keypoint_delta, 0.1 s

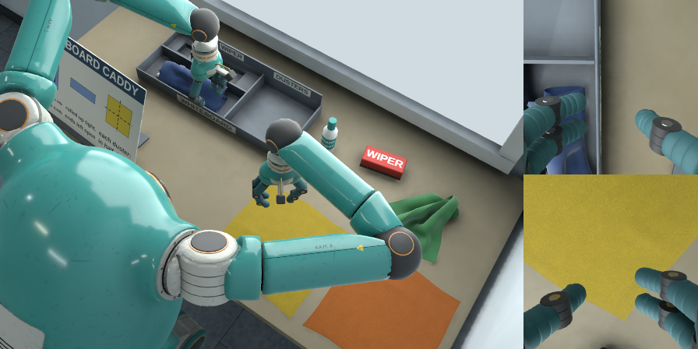R 68 1130 642, 0 100 -1, -100 0 -3, 38, tips 0 -28 146, 12 27 147, -12 27 147. L -104 1128 938, 0 100 -1, -60 0 -80, 38, tips 0 28 145, 12 -27 147, -12 -27 147. Base. Camera 1264, 2 85 53, 100 -3 0

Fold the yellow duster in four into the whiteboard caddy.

R498504498502500510495499492t500500500i500500500m500500500 L504500474502500503497500495t500500500i500500499m500500500 B500500500
